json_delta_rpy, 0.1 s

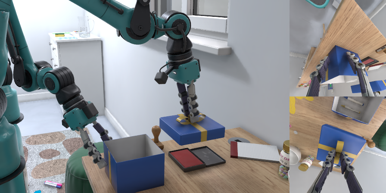R 565 -245 168, 23 2 -97, -11 99 0, 17. L 333 -183 53, 40 -41 -82, 71 71 0, 58. Camera 152 -941 473, 35 89 -30, 93 -37 -1

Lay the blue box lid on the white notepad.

{"right": {"position": {"x": 22.0, "y": -0.4, "z": -4.4}, "rotation": {"roll": -0.1, "pitch": 0.0, "yaw": -0.3}, "grip": 0.08}}
